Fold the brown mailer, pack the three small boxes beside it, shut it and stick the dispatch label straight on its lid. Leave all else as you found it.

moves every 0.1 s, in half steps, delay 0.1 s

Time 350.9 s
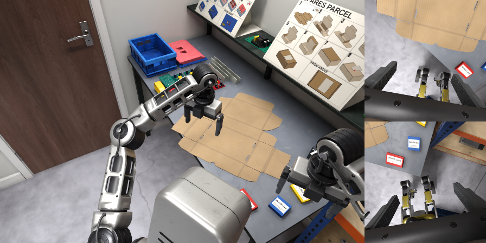C546 R571649320500600500584500446110e596627262 L513663399500600500584500446110e454640372

hold
B500500503
B500500510
B500500521
L498500501 B500500532
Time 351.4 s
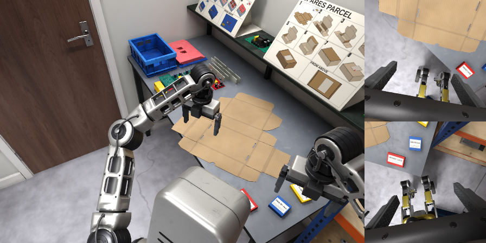C546 R570649322500600500585500447110e596627263 L510663399500600500585500448110e453640371

R498500501 B500500542
L498500501 B500500551
R499500503 B500500559
L498500501 B500500566
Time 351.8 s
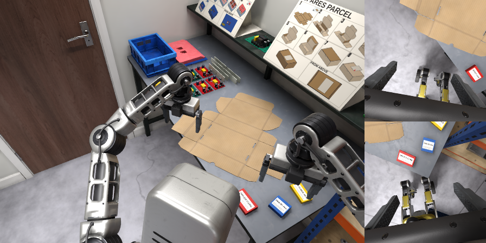C546 R561649333500600500591500459110e595627276 L492663402500600500591500459110e440640367

B500500571
B500500575
L499500498 B500500578
B500500580
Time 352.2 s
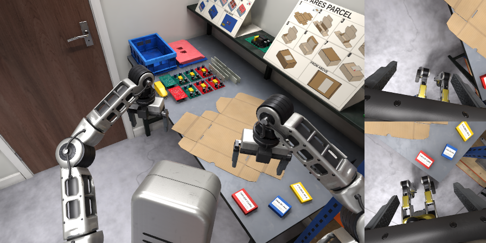C546 R545649348500600500598500480110e590627299 L462663400500600500598500480110e420640355

B500500580
B500500579
B500500576
B500500571
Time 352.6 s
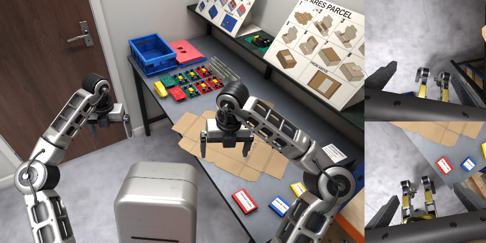C546 R523649359500600500600500504110e579627323 L431663390500600500600500504110e400640336

B500500565
B500500558
B500500550
L501500502 B500500541
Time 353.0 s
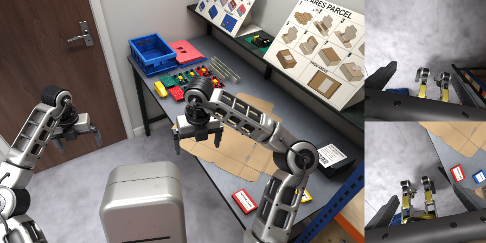C546 R505649364500600500597500523110e566627340 L408663377500600500597500523110e388640318

R502500499 B500500531
L503500501 B500500520
B500500510
R502500499 L503500501 B503500502
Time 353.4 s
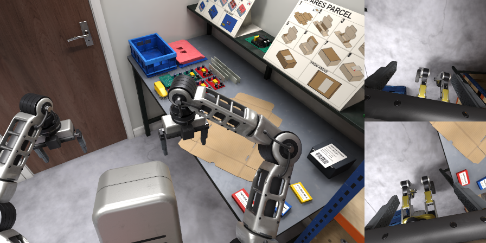C546 R497649366500600500595500531110e558627348 L399663370500600500595500531110e383640308

B510500500
B519500500
B529500500
B537500500
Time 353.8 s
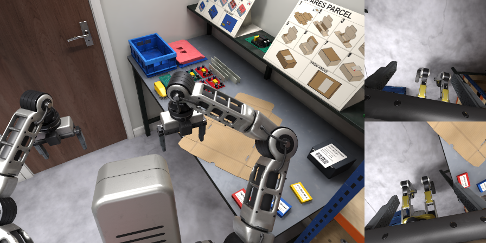C546 R495649371500600500595500531110e557627352 L398663376500600500595500531110e382640312

B545500500
B552500500
B558500500
B562500500
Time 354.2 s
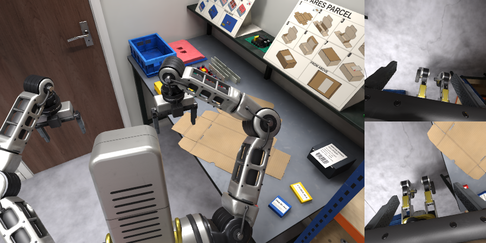C546 R489649390500600500595500531110e551627369 L392663395500600500595500531110e376640329

B565500500
B568500500
B570500500
B570500500
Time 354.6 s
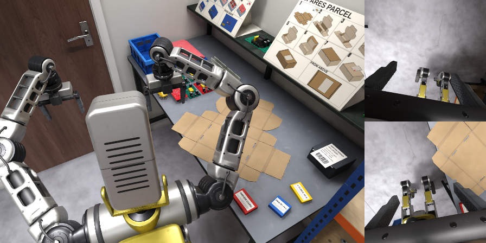C546 R480649417500600500595500531110e543627396 L383663422500600500595500531110e368640356

B569500500
B567500500
B563500500
B558500500
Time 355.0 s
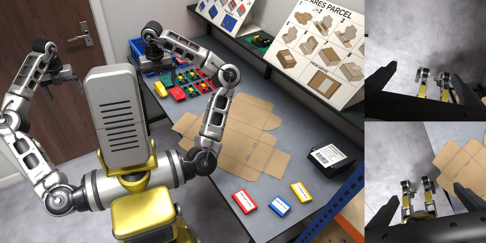C546 R471649446500600500595500531110e533627425 L374663451500600500595500531110e359640385

B552500500
B546500500
B538500500
B530500500
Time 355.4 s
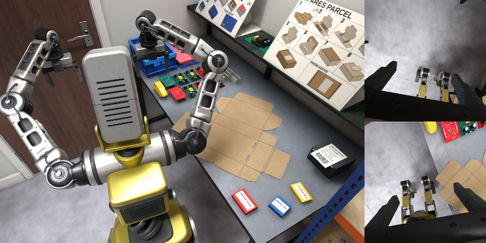C546 R464649467500600500595500531110e526627447 L367663472500600500595500531110e351640407

B521500500
B512500500
B504500499
B500500494
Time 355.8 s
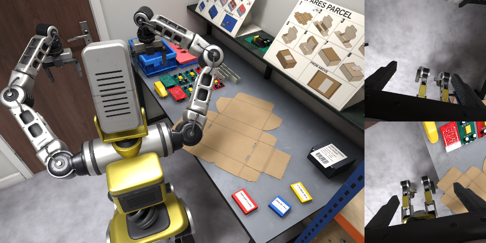C546 R462649474500600500595500531110e523627456 L364663479500600500595500531110e348640416

B500500486
B500500477
L503500501 B500500469
R502500499 B500500461
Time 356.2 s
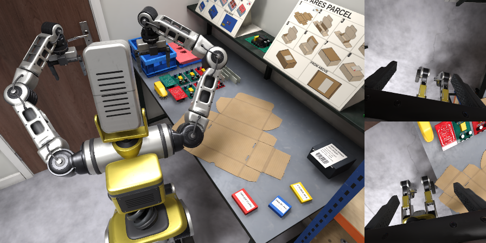C546 R467649473500600500597500526110e526627453 L370663483500600500597500526110e350640420

L503500501 B501500454
R503500501 B501500448
B500500441
B500500435
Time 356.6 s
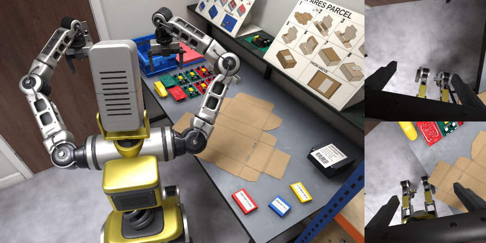C546 R481649470500600500599500512110e537627443 L387663494500600500599500512110e358640433

B500500430
B500500426
B500500423
L502498499 B500500420
